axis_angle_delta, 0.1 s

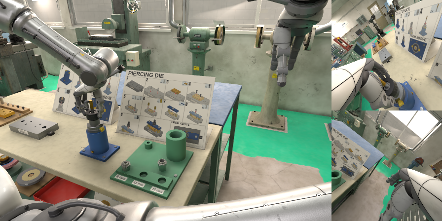R 546 -441 1249, 0 0 -100, 100 0 0, 104, tips 9 -10 133, 25 112 135, 7 113 135, -11 113 131. L 566 156 1029, 1 0 -100, -3 -100 0, 51, tips 13 -17 134, 26 -84 135, 7 -85 135, -11 -44 71. Base. Camera -2 -413 1400, 81 38 -44, 41 -91 -3

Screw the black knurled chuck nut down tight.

right position: 0.0 0.0 0.0; rotation: 0.23 -0.92 0.31 0.1; thumb: 0.0 0.0 0.0
left position: -0.2 -0.1 0.0; rotation: 0.03 0.11 0.99 5.0; gripper: 4.6; thumb: 0.0 0.1 0.0; index: 0.0 0.5 0.0; middle: 0.0 0.5 0.0; ring: 0.0 0.0 0.0
base: 0.0 0.0 0.0
